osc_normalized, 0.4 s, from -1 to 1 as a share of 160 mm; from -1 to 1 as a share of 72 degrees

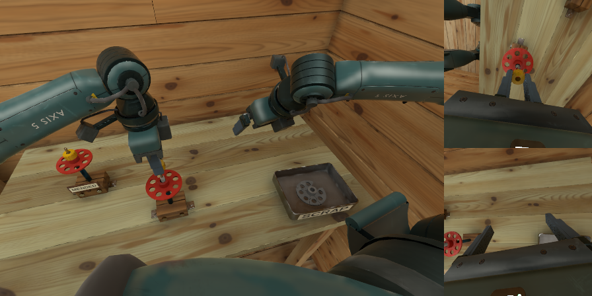R 432 -287 1027, 56 0 -83, 0 -100 0, 110. L 427 -28 1006, 1 -1 -100, 99 -14 1, 24. Base. Head -25 46. Camera 103 -34 1353, 64 -30 -71, -42 -91 0

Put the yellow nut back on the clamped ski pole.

[0.000, 0.000, 0.000, 0.000, 0.000, 0.000, -1.00, -0.004, 0.005, -0.081, 0.003, 0.006, 0.000, 0.99, 0.000, 0.000, 0.000, 0.000, 0.000]
